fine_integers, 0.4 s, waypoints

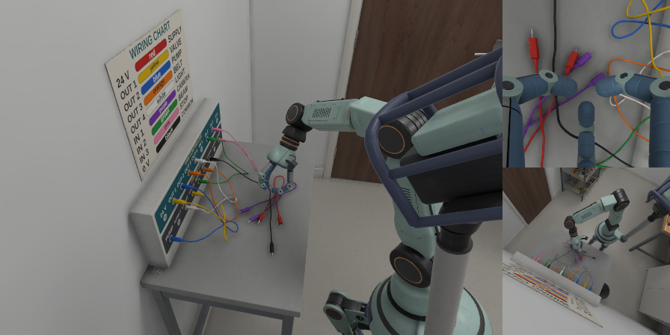R 438 -36 97, 17 59 -79, 97 1 23, 22, tips 0 -19 132, 16 10 132, -16 10 133. Base. Camera 131 664 829, 35 -68 -64, -89 -45 -2
43780,-3598,9692,-18408,-20078,-8466,2199,0,-1878,13226,1641,988,13244,-1639,971,13263,0,0,0

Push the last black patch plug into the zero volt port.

38738,3139,8501,-12885,-24667,-6119,2217,0,-1876,13226,1604,974,13242,-1705,971,13235,-4,-5,-2
